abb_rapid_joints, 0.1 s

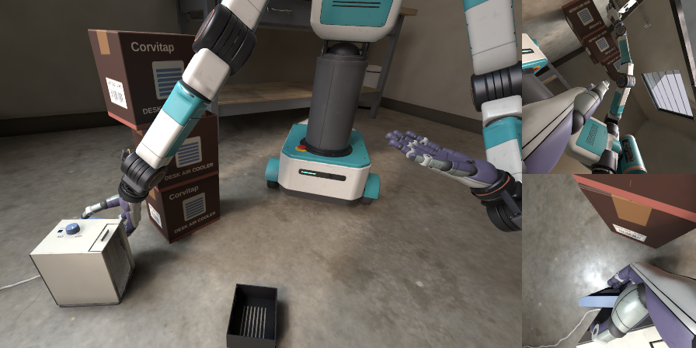R joints 77 5 134 41 33 10 39, 529 -544 136, 47 -77 -42, -52 15 -84, 72, tips 15 6 122, 21 92 122, 4 94 123, -13 94 119, -28 101 99. L joints 25 31 -20 69 151 -111 77, 420 187 456, 4 -35 93, 33 89 32, 27, tips 56 -104 74, 27 -141 92, 5 -150 97, -17 -142 92, -40 -121 80. Torso joints 9. Camera 919 -44 575, -85 -19 -49, -24 97 5
T_ROB_R: MoveAbsJ [77.1,4.9,134.2,41.1,32.6,10.3,39.2], vmax, fine, tool0;
T_ROB_R: g_MoveTo 72.3;
T_ROB_R: Set_thumb [15.1,5.8,122.3];
T_ROB_R: Set_index [20.8,91.8,122.3];
T_ROB_R: Set_middle [3.7,94.3,123.1];
T_ROB_R: Set_ring [-12.7,94.1,119.4];
T_ROB_R: Set_little [-28.3,100.9,98.8];
T_ROB_L: MoveAbsJ [25.3,30.9,-20.1,68.9,150.6,-110.6,76.8], vmax, fine, tool0;
T_ROB_L: g_MoveTo 26.6;
T_ROB_L: Set_thumb [55.7,-103.6,74.4];
T_ROB_L: Set_index [26.9,-140.6,91.6];
T_ROB_L: Set_middle [4.9,-149.7,97.2];
T_ROB_L: Set_ring [-17.2,-141.7,92.3];
T_ROB_L: Set_little [-40.0,-121.0,80.2];
Set_torso [9.1];

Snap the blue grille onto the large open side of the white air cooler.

T_ROB_R: MoveAbsJ [76.4,4.0,132.6,41.8,32.4,8.9,39.5], vmax, fine, tool0;
T_ROB_R: g_MoveTo 48.9;
T_ROB_R: Set_thumb [15.9,22.1,121.2];
T_ROB_R: Set_index [20.3,83.2,123.8];
T_ROB_R: Set_middle [3.7,89.1,123.1];
T_ROB_R: Set_ring [-12.7,89.1,119.4];
T_ROB_R: Set_little [-28.3,99.9,98.8];
T_ROB_L: g_MoveTo 26.7;
T_ROB_L: Set_thumb [55.3,-103.7,74.4];
T_ROB_L: Set_index [26.8,-140.6,91.7];
T_ROB_L: Set_middle [4.7,-149.0,97.8];
T_ROB_L: Set_ring [-17.1,-141.6,92.4];
T_ROB_L: Set_little [-40.0,-120.5,79.9];
